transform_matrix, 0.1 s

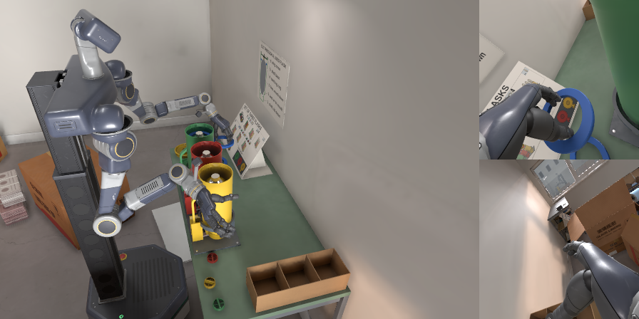R 422 -411 1030, 90 -31 -31, -34 -94 -5, 96, tips 16 -26 115, 21 120 115, 4 120 116, -12 120 113, -28 116 94. L 545 364 834, -1 -3 -100, -78 63 -1, 57, tips 19 -20 128, 23 -94 126, 7 -91 127, -10 -40 66, -22 -39 59. Base. Camera 218 -1157 1779, 23 79 -57, 96 -26 2
right matrix: 0.274 -0.341 0.899 0.422 -0.154 -0.939 -0.309 -0.411 0.949 -0.054 -0.310 1.030; gripper: 0.096; thumb: 0.016 -0.026 0.115; index: 0.021 0.120 0.115; middle: 0.004 0.120 0.116; ring: -0.012 0.120 0.113; little: -0.028 0.116 0.094
left matrix: -0.629 -0.778 -0.014 0.545 -0.777 0.629 -0.031 0.364 0.032 -0.009 -0.999 0.834; gripper: 0.057; thumb: 0.019 -0.020 0.128; index: 0.023 -0.094 0.126; middle: 0.007 -0.091 0.127; ring: -0.010 -0.040 0.066; little: -0.022 -0.039 0.059
base: 0.000 0.000 0.000

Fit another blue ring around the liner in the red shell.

right matrix: 0.274 -0.340 0.899 0.422 -0.154 -0.939 -0.308 -0.411 0.949 -0.054 -0.310 1.030; thumb: 0.015 -0.027 0.115; little: -0.028 0.117 0.093
left matrix: -0.668 -0.744 -0.016 0.555 -0.743 0.668 -0.030 0.324 0.033 -0.008 -0.999 0.879; gripper: 0.096; thumb: 0.026 0.044 0.105; index: 0.026 -0.111 0.122; middle: 0.001 -0.138 0.112; little: -0.021 -0.039 0.059
